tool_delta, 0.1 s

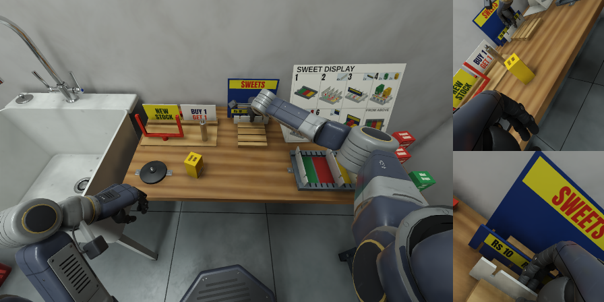R 110 566 638, 1 99 15, 2 -16 99, 13, tips 15 33 125, 24 60 125, 6 61 126, -10 40 66, -21 40 59. L -245 513 188, 0 100 1, -51 0 -86, 14, tips 15 -32 124, 24 -61 126, 7 -60 125, -10 -40 66, -22 -40 59. Base. Camera 615, 0 78 62, 100 0 0

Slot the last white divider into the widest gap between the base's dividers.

R500500500500500500491t500506500i500496501m500495500r500500500l499500499 L500500500r500500500l500500500 B500500500
